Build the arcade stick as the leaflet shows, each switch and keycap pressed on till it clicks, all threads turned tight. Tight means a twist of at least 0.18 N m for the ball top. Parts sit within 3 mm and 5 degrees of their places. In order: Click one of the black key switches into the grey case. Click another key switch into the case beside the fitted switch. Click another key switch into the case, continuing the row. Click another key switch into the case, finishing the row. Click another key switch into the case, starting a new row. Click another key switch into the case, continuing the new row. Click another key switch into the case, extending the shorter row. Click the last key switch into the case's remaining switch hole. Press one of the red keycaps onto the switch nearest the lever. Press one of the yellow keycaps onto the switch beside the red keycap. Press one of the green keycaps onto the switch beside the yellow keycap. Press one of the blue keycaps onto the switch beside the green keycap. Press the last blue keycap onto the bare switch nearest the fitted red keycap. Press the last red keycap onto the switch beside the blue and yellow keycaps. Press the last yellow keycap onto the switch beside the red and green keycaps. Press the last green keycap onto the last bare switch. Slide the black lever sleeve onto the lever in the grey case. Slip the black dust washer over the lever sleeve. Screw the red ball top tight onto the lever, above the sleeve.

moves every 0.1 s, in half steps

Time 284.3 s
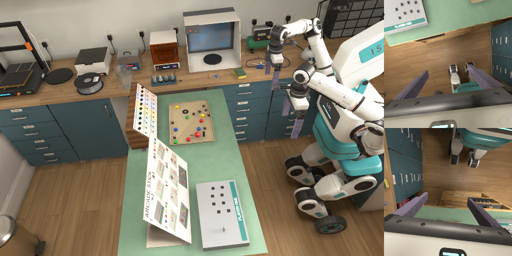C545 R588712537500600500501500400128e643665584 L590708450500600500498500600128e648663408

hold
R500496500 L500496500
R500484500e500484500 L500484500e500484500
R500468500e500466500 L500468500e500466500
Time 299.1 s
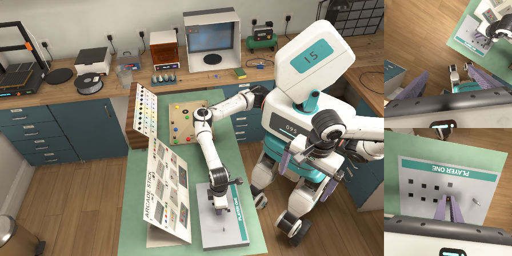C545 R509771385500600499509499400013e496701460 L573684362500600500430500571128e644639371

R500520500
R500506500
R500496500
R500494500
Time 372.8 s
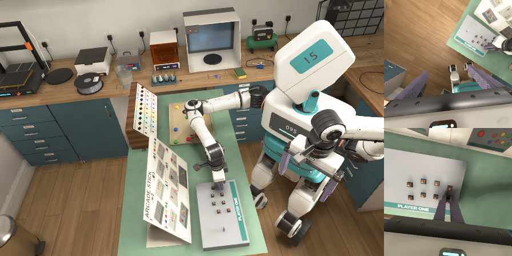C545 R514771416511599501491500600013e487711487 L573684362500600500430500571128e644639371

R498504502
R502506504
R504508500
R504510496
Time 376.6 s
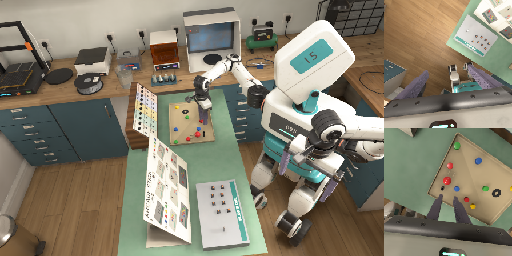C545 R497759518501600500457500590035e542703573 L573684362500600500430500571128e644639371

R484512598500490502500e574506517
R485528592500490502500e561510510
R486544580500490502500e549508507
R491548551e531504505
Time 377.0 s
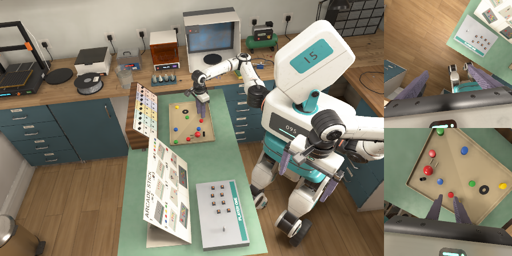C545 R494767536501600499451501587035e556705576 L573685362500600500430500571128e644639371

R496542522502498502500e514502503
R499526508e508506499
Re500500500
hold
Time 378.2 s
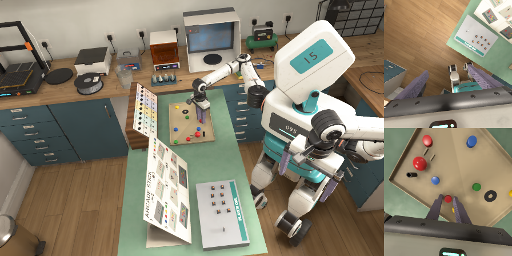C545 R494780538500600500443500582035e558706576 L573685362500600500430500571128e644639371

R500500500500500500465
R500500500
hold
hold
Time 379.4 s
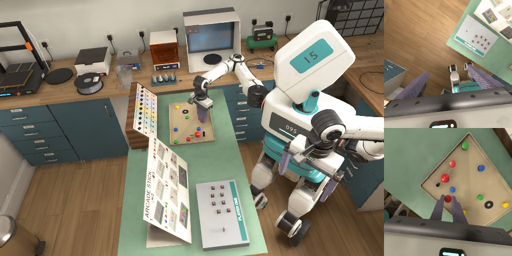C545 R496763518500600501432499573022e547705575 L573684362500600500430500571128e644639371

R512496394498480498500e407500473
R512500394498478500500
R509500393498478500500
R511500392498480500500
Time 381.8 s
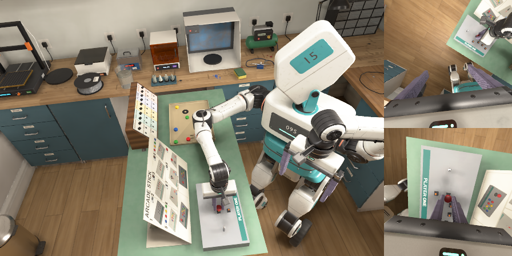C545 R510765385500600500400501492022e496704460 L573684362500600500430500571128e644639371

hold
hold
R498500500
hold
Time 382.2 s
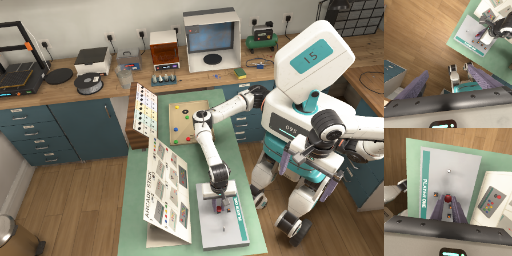C545 R510765385500600500400500492022e496704459 L573684362500600500430500571128e644639371

R500502500
R500508502
R500516502
R498518500
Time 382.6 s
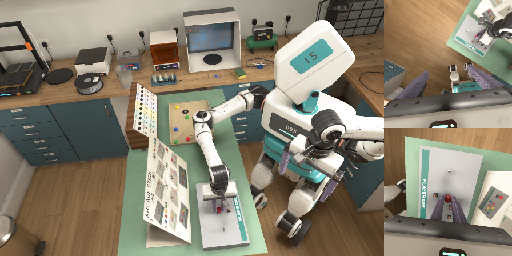C545 R510767385500600500400500492022e496705459 L573684362500600500430500571128e644639371

R500514500500498500500
R500512500
R500514500
R500518500
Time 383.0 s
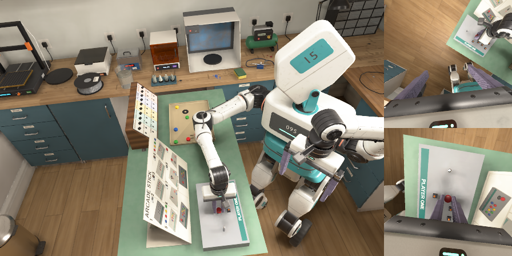C545 R510769385500600499400500491022e496706459 L573684362500600500430500571128e644639371

R500520500
R500510500
R500498500
R500496500
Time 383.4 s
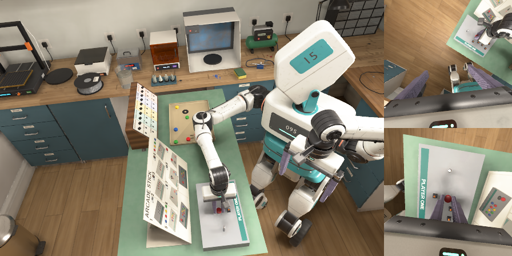C545 R510769385500600500400500491022e496706459 L573685362500600500430500571128e644639371

R500494500
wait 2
R500494500500500502510
R500494500500500502507
hold
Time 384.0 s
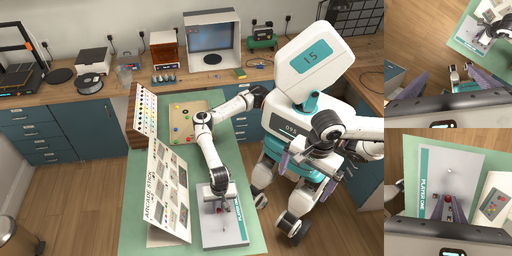C545 R510769385500600500400500491022e496706459 L572684362500600500430500571128e644639371

hold
hold
hold
R499492506
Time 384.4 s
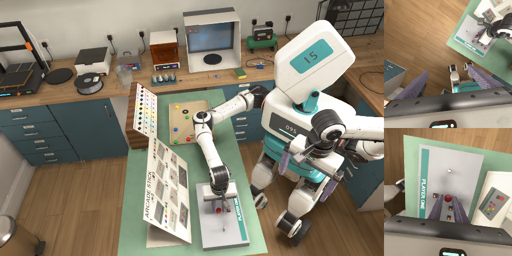C545 R510768385499600500400499491029e496706459 L573684362500600500430500571128e644639371

R499472514
R498462538500500498506
R495466571
R491476593
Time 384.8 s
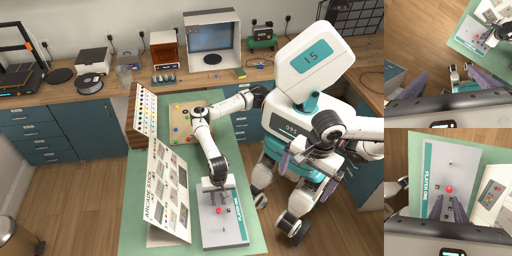C545 R509761394500600500400500491029e492703467 L573685362500600500430500571128e644639371

R490488603
R491496607
R493500607
R493502607
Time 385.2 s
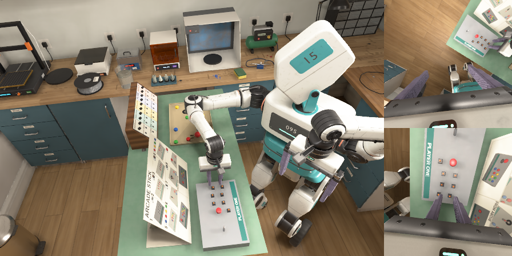C545 R507759417500600499400500491035e486703489 L573684362500600500430500571128e644639371

R493502607
R493502607
R492502605
R492502605
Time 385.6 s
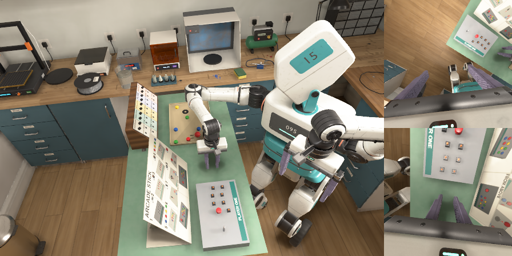C545 R505759440500600499400500491035e487704513 L573684362500600500430500571128e644639371

R491500607
R491500607
R493502607
R493502607502500500500
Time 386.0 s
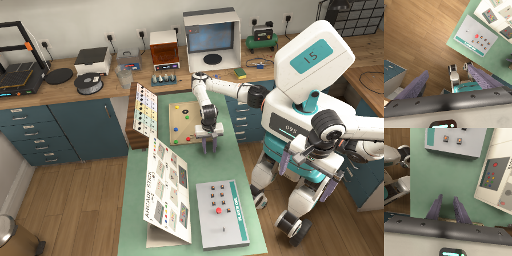C545 R503760464500600499400500491035e496705538 L573684362500600500430500571128e644639371

R490500605
R490500605
R492500605e593500589
R492500605e600506577
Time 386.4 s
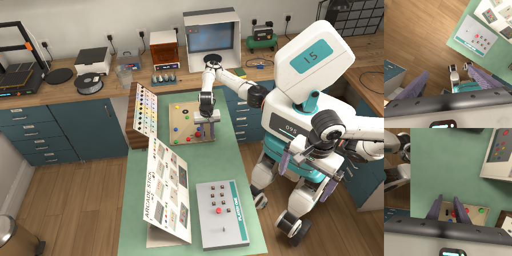C545 R501760487500600499400500491035e516704560 L573684362500600500430500571128e644639371

R490500605
R490500605
R490500605
R492500605
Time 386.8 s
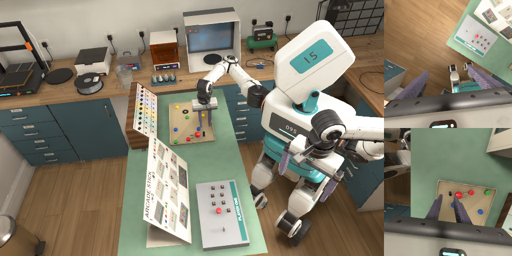C545 R499760510500600499400500491035e540705573 L573684362500600500430500571128e644639371

R490500605e588488519
R490502605
R490506605
R492518599
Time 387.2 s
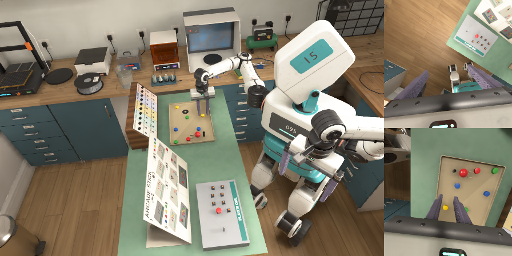C545 R497760533500600499400500491035e558704576 L573685362500600500430500571128e644639371

R493536593
R493546573e530512501
R496548541e514514501
R497536514e506506501
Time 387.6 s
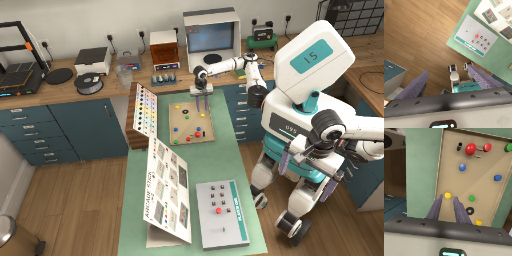C545 R496769549500600499400500491035e566706576 L573684362500600500430500571128e644640371

R500516502e502502498
Re500502500
R500500500
hold
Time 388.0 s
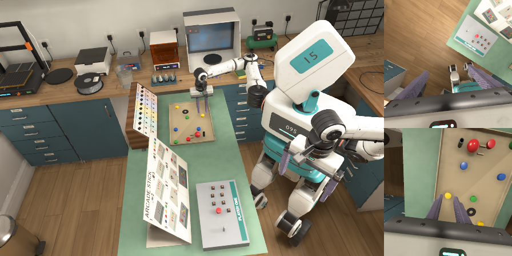C545 R496772549500600500400500491035e566706576 L573685362500600500430500571128e644639371

R500508500
R500526500
R498538500
R498540500
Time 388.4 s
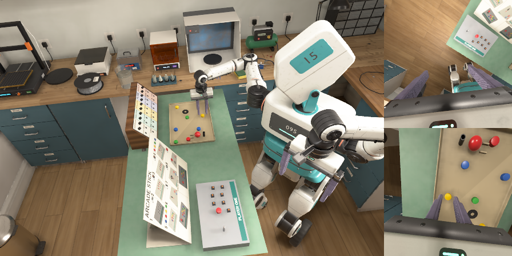C545 R496776549500600500400500491035e566706576 L573684362500600500430500571128e644639371

R500530498
R500514500
hold
hold
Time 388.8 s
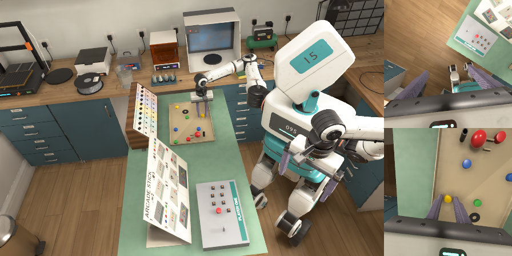C545 R496780549500600500400500491035e566707576 L573684362500600500430500571128e644639371

R500500500500500500465
hold
hold
hold
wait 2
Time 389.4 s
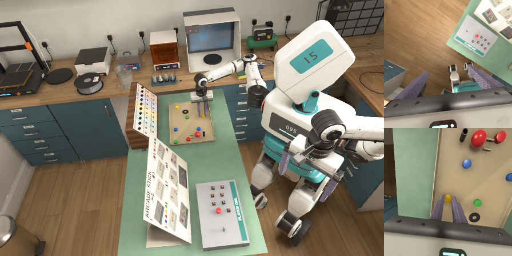C545 R496781549500600500400500491023e566707576 L573684362500600500430500571128e644639371

R500486498e500502500
R500464496e500502500
R502444482e494494501
R504430455e482488502
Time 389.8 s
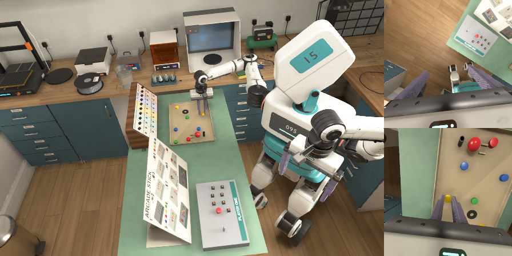C545 R496773548500600499400500491023e566707576 L573684362500600500430500571128e644639371

R505436429502500500500
R505458409
R506480397
R505494393e423500492
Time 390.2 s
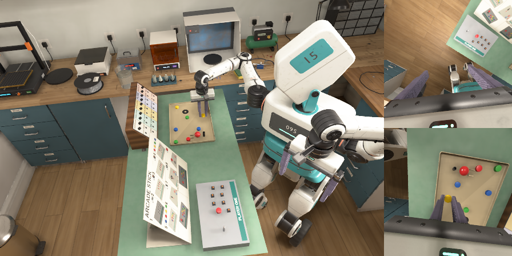C545 R497763529500600501400500491023e555703576 L573684362500600500430500571128e644639371

R505498393e414504484
R507500391e407498477
R507500391e401498470
R505500393e395502456
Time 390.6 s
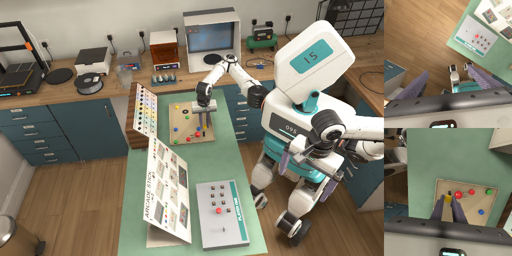C545 R498763505500600501400500491023e533704570 L573684362500600500430500572128e644639371

R505500393
R507502393
R505500393
R505500393
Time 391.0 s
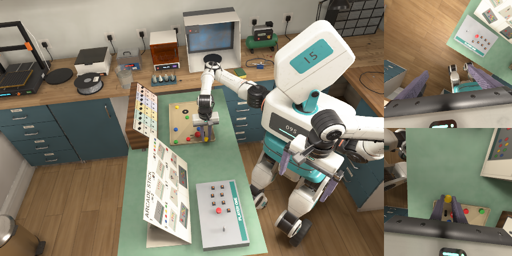C545 R500763481500600501400500491023e509704555 L573684362500600500430500571128e644639371

R505500393
R505500393
R505500393496500500500
R507500393e451500394
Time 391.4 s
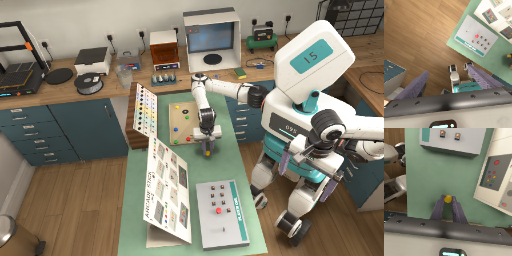C545 R501763458500600501400500491023e493706531 L573684362500600500430500571128e644639371

R505500391e461496391
R505498391
R505500393
R506500395
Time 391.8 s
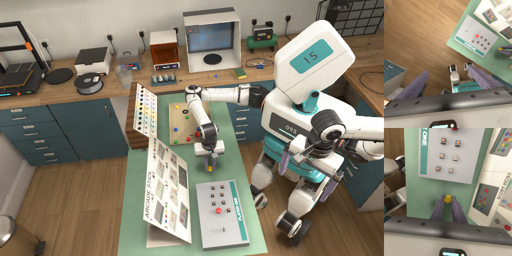C545 R502763434500600501400500491023e486706506 L573684362500600500430500571128e644639371

R505500393
R505500393
R505500393
R504500395
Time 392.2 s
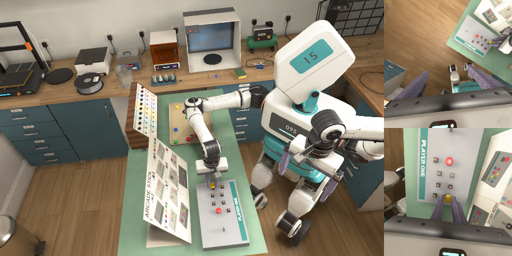C545 R504763410500600501400500492023e487706482 L573684362500600500430500571128e644639371

R503504409
R502512436
R500512462
R499506486
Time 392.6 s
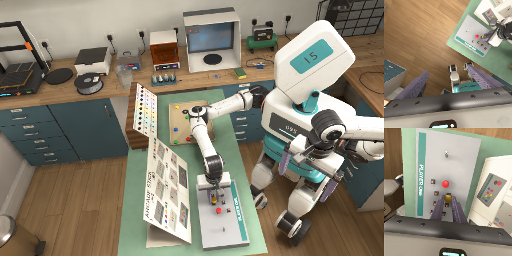C545 R505765395500600500400500492023e492706468 L573684362500600500430500571128e644639371

R498502498
hold
hold
R500508502
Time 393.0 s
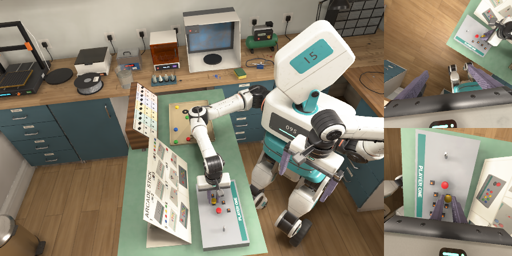C545 R505765395500600500400500491023e492706469 L573684362500600500430500571128e644639371

R500518502
R498518500
R498514500
R500514500
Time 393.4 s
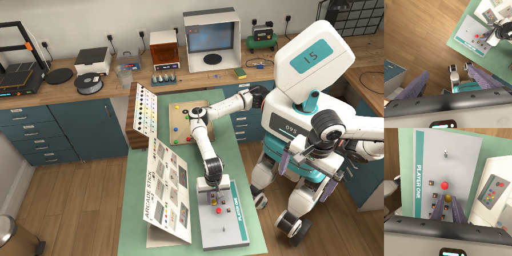C545 R505768395500600500400500491023e491708469 L573684362500600500430500571128e644639371

R500514500
R500516500
R500520500
R500510500
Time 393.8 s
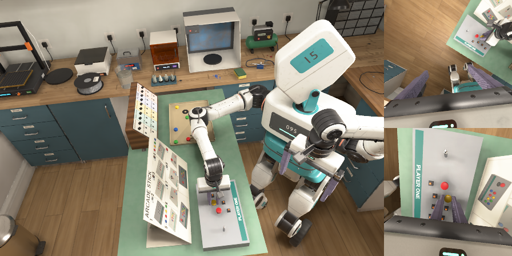C545 R505769395499600499400499491023e491708469 L573684363500600500430500571128e644639371

R500496500
R500494500
hold
hold
hold
